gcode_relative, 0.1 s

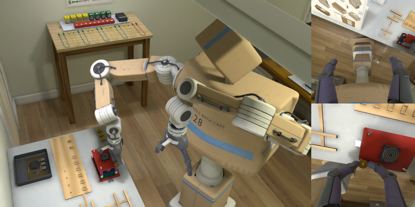R 249 -371 915, -1 1 -100, -27 -96 0, 19, tips 0 -18 146, 0 17 146. L 284 -21 1233, 0 0 -100, 0 -100 0, 126, tips 0 75 146, 0 -74 147. Base. Camera 915 409 2095, -60 -50 -62, -67 74 5

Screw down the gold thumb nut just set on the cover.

T1 G91 G1 X0.1 Y0.5 Z0.0 A-0.2 B0.0 C-11.4 S4.0
